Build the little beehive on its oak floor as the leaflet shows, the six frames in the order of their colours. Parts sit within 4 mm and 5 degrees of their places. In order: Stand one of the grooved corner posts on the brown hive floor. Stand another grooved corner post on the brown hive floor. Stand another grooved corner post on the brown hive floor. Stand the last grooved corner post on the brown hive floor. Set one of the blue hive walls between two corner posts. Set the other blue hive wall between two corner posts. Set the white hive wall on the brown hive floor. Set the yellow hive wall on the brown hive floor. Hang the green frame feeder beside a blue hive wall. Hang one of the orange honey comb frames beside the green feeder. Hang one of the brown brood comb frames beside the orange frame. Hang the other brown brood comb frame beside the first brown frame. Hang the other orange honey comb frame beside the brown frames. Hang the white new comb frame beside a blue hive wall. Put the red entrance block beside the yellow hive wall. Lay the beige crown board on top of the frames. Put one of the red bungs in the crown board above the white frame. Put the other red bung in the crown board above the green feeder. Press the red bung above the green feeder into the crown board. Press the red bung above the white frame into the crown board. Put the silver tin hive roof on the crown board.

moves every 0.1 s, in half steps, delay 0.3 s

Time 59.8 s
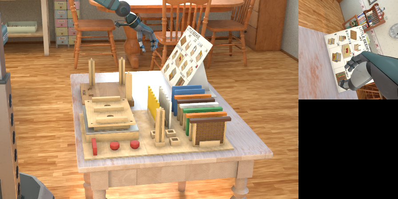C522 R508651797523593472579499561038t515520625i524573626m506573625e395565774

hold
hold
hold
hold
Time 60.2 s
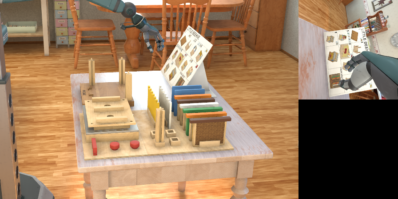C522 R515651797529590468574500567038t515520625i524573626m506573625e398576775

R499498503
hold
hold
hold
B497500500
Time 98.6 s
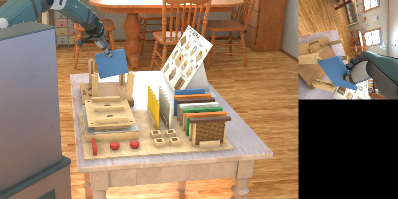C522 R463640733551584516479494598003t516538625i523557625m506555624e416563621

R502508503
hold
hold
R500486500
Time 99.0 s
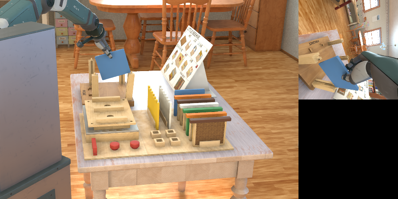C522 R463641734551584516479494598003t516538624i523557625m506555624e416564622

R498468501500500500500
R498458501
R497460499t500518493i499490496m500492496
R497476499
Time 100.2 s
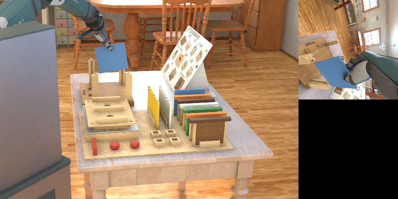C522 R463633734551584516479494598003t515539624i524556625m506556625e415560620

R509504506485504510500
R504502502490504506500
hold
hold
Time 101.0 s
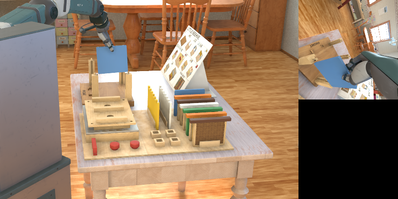C522 R465634735544590504482505598003t515539624i524556625m506556625e417574624

R502508499
R501512497
R499510498503502501500
R494506502503500501500
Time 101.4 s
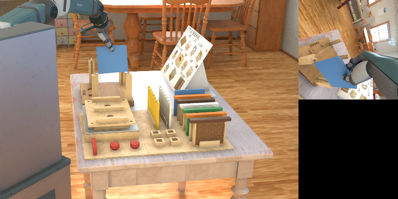C522 R465635736544589504482504598003t515539624i524556625m506556625e417574624

R489502502
R492500505
R495498508
R497500509
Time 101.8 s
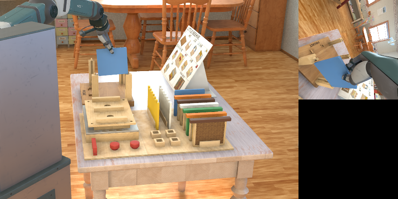C522 R465637735544589505483503598003t515539624i524556625m506556625e417573624

R498500508500498500500
R495500503
R492498495
R490498492t502517494
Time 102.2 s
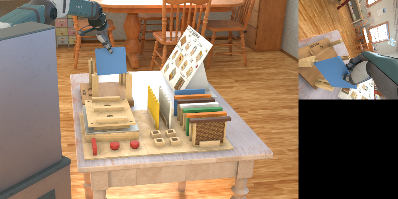C522 R463637737544590505482503598003t515539624i524556625m506556625e417575625

R491498494
R493504497
R497508499
R499510498
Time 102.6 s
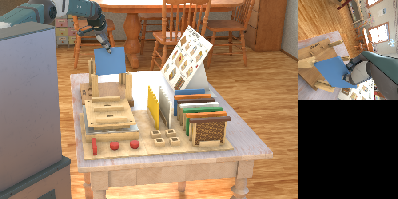C522 R462637737544589506482503598003t515538624i524556625m506556625e416573624

R502510499
R506508498
R511506498
R507502500
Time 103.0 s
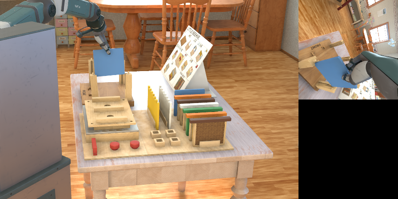C522 R461638736544590506481503598003t515538624i524556625m506556625e416572624

R500502504
R498504508
R498506508
R500506504
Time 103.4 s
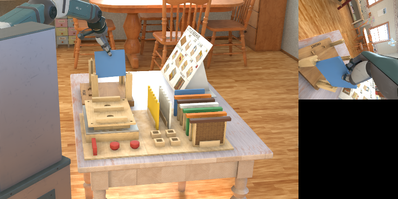C522 R463639736544589506482503598003t515538624i524556625m506556625e417574624

R501508497
R504506495
R504506495
R502504496500500500500
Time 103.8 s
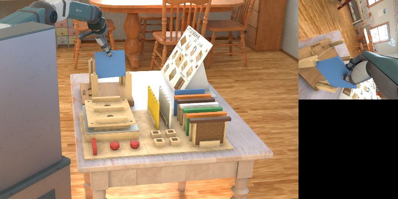C522 R462641738544590506482503598003t515538624i524556625m506556625e417578625

hold
hold
R500500500
hold
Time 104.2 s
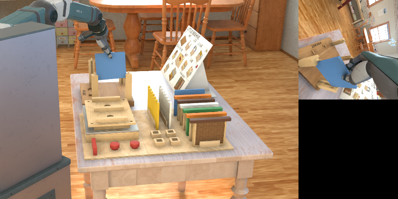C522 R463642737544589505482503598003t515538624i524556625m506556625e417577625

hold
R502516499501504502500
R503534498502506503500
R505550497503508505500
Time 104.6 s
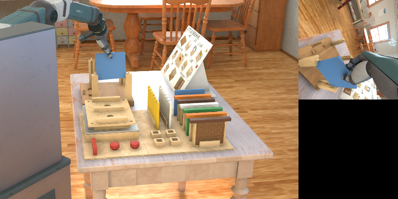C522 R463642737544589505482503598003t515538624i524556625m506556625e417577625

R505554497503508505500
R502558496502506503500
R502556499
R502556499501502502500
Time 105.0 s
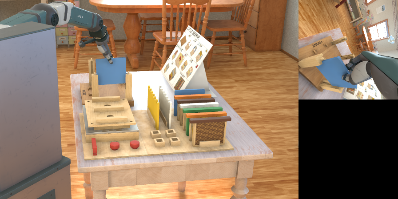C522 R464650736542591505486501599003t515538624i524556625m506556625e417580625

R500554500
R500544500
R500534500
R500518500
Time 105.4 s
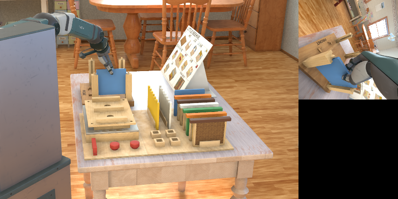C522 R464662736541591505488500599003t515538624i524555625m506556625e418588626

hold
hold
Rt502514495i498493497m500493496
Rt501505499i499498499m500498499
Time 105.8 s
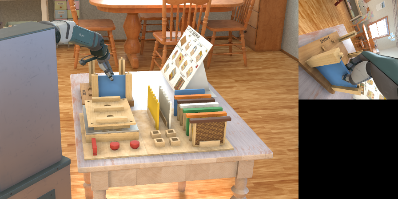C522 R464668736541591505488500599003t515538624i524555625m506556625e418595626

Rt500499500i500501500m500501500
Rt500497500i500503500m499503500
Rt500495500i501505500m500505500
Rt501493499i500507500m500507500
R500500500t501495500i500505501m500504501
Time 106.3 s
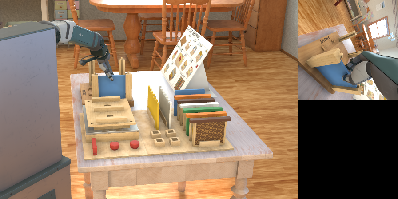C522 R464668736541591505488500599006t514536625i524557625m507558625e418594626

hold
R500496500
R500482500
R500462500
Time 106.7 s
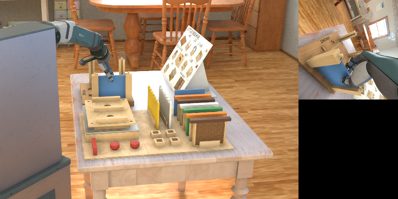C522 R464668736540591505488500599018t515530624i524563625m506564625e418595626

R500440500
R496428500499498498500
R472434511501490494500
R443450522502482489500
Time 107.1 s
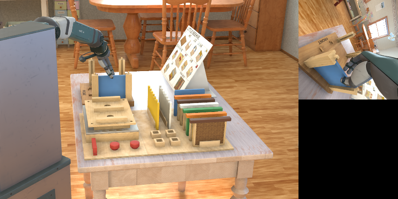C522 R464663736541591505488500599019t515530625i524563626m506564626e418591626

R421476529504474483500
R410496534504470481500
R405504533506468480500
R405506530507470481500
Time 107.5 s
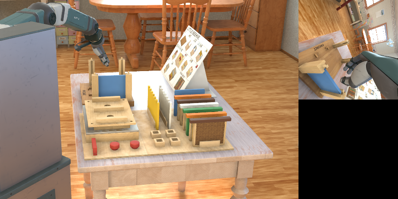C522 R456650740545589510479499598019t515530625i524563626m506564626e415579626

R438502518504482488500
hold
hold
hold
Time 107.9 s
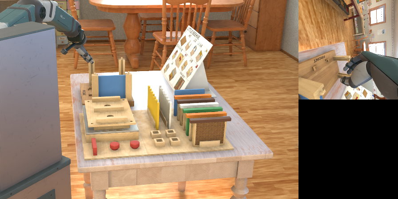C522 R438651746553581525458500591019t515530625i524563626m506564626e407575628

B499500501
R497500499 B494500507
B484500519
B473499530
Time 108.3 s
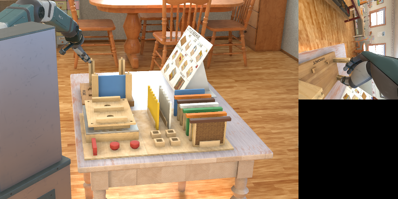C522 R437651747553581525458500591019t515530625i524563626m506564626e405575628

R501498497 B462499537
R502500499500500500500 B453499545
R500500500 B446499555
B442498564
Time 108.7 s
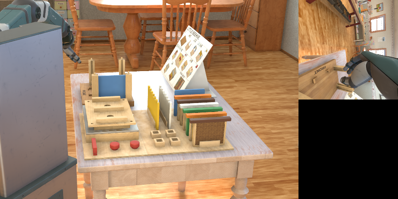C522 R423651745551581530449500586019t515530625i524563626m506564626e403575625

R497498499 B440498569
R497500499 B439498571
B442498569
B446498566
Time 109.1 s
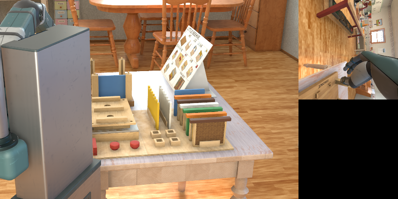C522 R405651734544581539434500575019t515530625i524563626m506564626e407575614

B453499559
B461499548
B471500537
R498502501 B482501524
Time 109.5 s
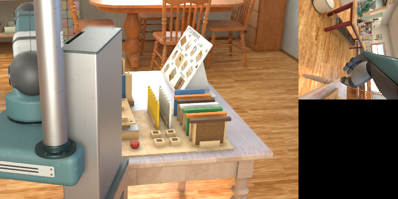C522 R387651720536581547420500561019t515530625i524563626m506564626e413575601

R501502502 B494501509
R501502502 B500501498
B501501486
B500501474
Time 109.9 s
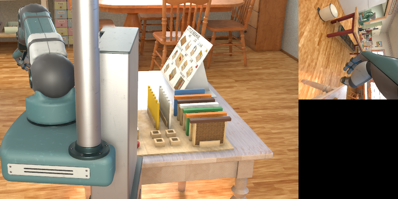C522 R380651712531581550415500553019t515530625i524563626m506564626e418575596

R504498502 B500501462
R501500502 B500501451
R500500500 B500501443
B500501435
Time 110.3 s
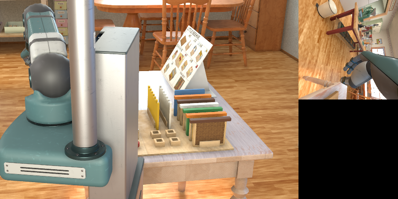C522 R391651717534581548418500558019t515530625i524563626m506564626e421575597

R503498501 B500501428
B500501423
B500501420
R502500499 B500501419
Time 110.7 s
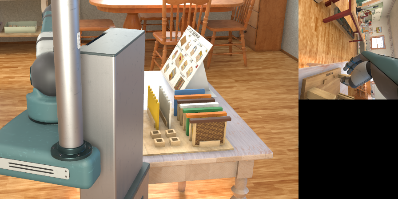C522 R428651726542581541430500571019t515530625i524563626m506564626e435575603

B500501420
B500501422
B500501425
B500501429
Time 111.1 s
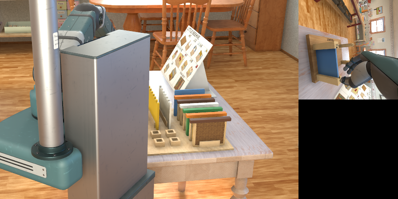C522 R478651728551581530449500586019t515530625i524563626m506564626e456575606

B501501436
R497500499 B501501444
B500501453
B500501464
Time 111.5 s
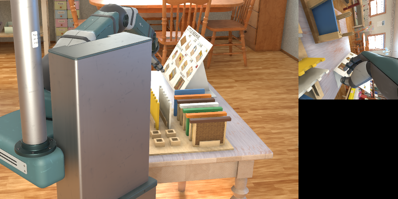C522 R524651719556581518469500595019t515530625i524563626m506564626e476575605

R500498500 B500501475
B501501486
R497500502
hold
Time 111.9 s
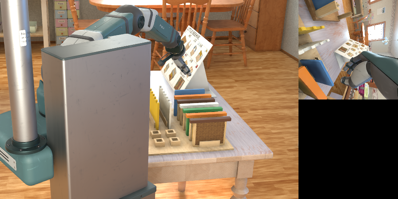C522 R549651709558581511481500598019t515530625i524563626m506564626e489575602

hold
hold
R497538502t500499500i500502500m500502500 B500500500
R492576503500498500500
R492588503
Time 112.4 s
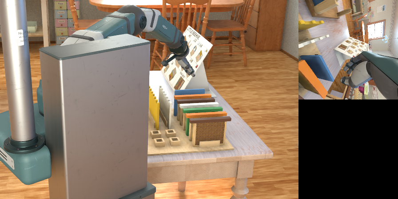C522 R551651708558581510482500598019t515530625i524563626m506564626e490575602

R497574502t500499500
R498558501
R497544499
R498524501
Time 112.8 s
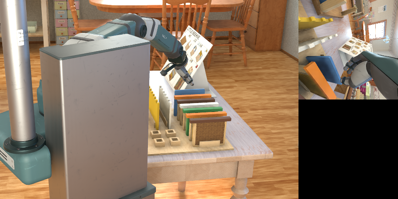C522 R550663709558581510482500598021t515529624i524565626m506565626e491584603

hold
R500498500
hold
Rt500505500i500494500m500494500
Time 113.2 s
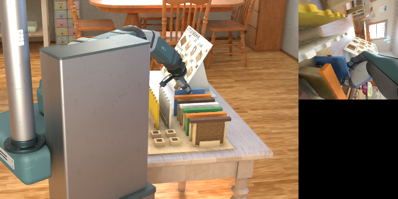C522 R550673709558581511482500598022t515529624i524565626m506565626e491592604

hold
Rt500505500i500494500m500494500
Rt500505500i499493500m500494500
Rt500504500i500494500m500494500
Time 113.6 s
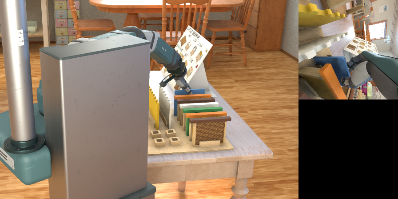C522 R550673709558581511482500598020t515529624i524564626m506564626e491592604

Rt500505500i500493499m500494499
Rt500501499i500498499m500498499
Rt501509497i499496498m500496498
Rt502517494i498493497m499494496
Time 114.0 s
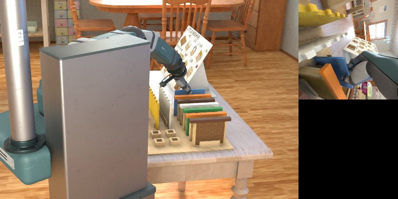C522 R550673709558581511482500598006t515535625i524556626m506556626e491592604

Rt502521492i497490496m499491495
hold
hold
R500496500i498489496
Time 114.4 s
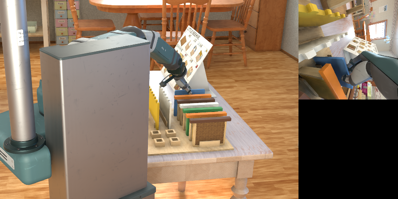C522 R550673709558581511482500598004t515536624i524555625m506555626e491592604

R500478500
R500456500
R502436499
R501424497
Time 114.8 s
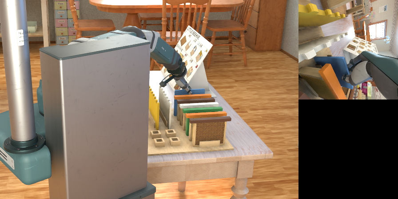C522 R550673709558581511482500598003t515537624i524555626m506555625e491592604

R500410500
R500400500
R500396500
R497398499
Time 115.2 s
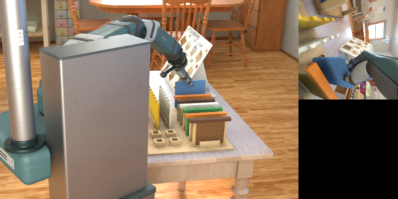C522 R550661709558581511482500598003t515537624i524554626m506555625e490582603

R485404507500498500500
R466418517500494500500
R439446527500490500500
R420476535500488500500
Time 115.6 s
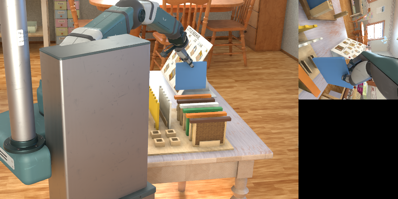C522 R550639709558581511481500598003t515537624i524554626m506555625e489568600

R408496538500486500500
R405502537498486501500
R401504535500486500500
R402504532500486500500
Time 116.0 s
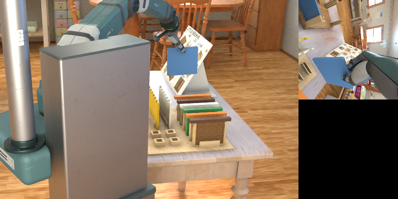C522 R538627714557581515475500597003t515537624i524554626m506555625e484562601

R401502530500486500500
R400502529500486500500
R399504524500486500500
R405504518500486500500
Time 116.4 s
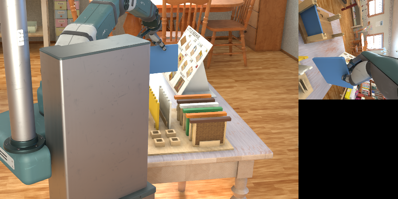C522 R518628722555581520465500594003t515537624i524554626m506555625e476562603

R438502511
hold
hold
R498500501500500500500
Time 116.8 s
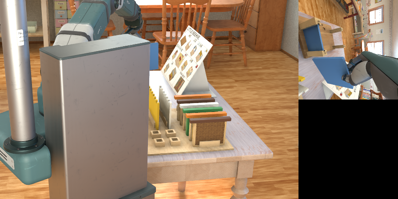C522 R498629727553581526456500590003t515537624i524554626m506555625e468561605

hold
B500500506
B500500516
B500500528
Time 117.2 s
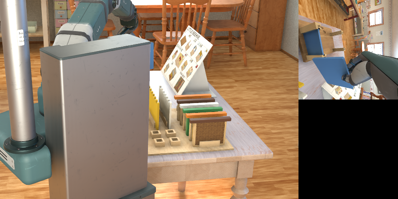C522 R495629728553581527455500589003t515537624i524554626m506555625e467561606

R497498499 B500500539
R497498499 B500500549
R497498499 B500500558
B500500566
